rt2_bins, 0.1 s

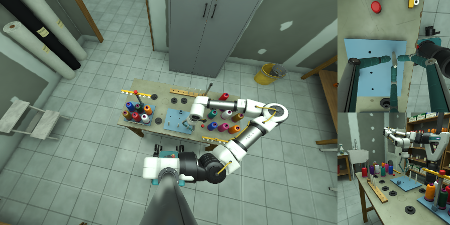R 320 -157 93, -4 2 -100, -80 60 4, 20, tips 0 -16 199, 15 9 199, -14 9 199. Base. Camera 71 -6 1039, 36 2 -93, 3 -100 0

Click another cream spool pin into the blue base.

0 132 128 136 128 128 128 224 128 128 128 128 128 128 128 128 128 128 128 128
